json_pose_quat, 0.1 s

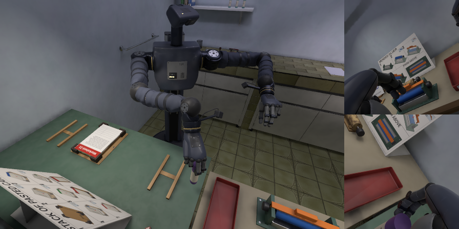R 730 15 984, 0 0 -100, 100 6 0, 24, tips 15 28 124, 24 67 125, 6 67 125, -11 43 56, -22 42 51. L 549 361 1023, 51 -14 -85, -82 22 -53, 60, tips 15 -9 125, 24 -84 125, 7 -84 126, -10 -40 66, -21 -39 59. Base. Camera 1086 -107 1506, -79 6 -61, 8 100 1
{"right": {"position": [0.730, 0.015, 0.984], "rotation": [0.000, 0.686, 0.727, -0.002], "gripper": 0.024, "thumb": [0.015, 0.028, 0.124], "index": [0.024, 0.067, 0.125], "middle": [0.006, 0.067, 0.125], "ring": [-0.011, 0.043, 0.056], "little": [-0.022, 0.042, 0.051]}, "left": {"position": [0.549, 0.361, 1.023], "rotation": [0.167, -0.585, 0.763, -0.219], "gripper": 0.060, "thumb": [0.015, -0.009, 0.125], "index": [0.024, -0.084, 0.125], "middle": [0.007, -0.084, 0.126], "ring": [-0.010, -0.040, 0.066], "little": [-0.021, -0.039, 0.059]}, "base": [0.000, 0.000, 0.000]}

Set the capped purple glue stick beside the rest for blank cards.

{"right": {"position": [0.730, 0.015, 0.985], "rotation": [0.000, 0.686, 0.728, -0.001], "gripper": 0.009, "thumb": [0.017, 0.048, 0.118], "index": [0.022, 0.058, 0.122], "middle": [0.006, 0.057, 0.121], "ring": [-0.011, 0.044, 0.055]}, "left": {"position": [0.549, 0.360, 1.023], "rotation": [0.166, -0.584, 0.764, -0.219], "little": [-0.021, -0.039, 0.060]}}
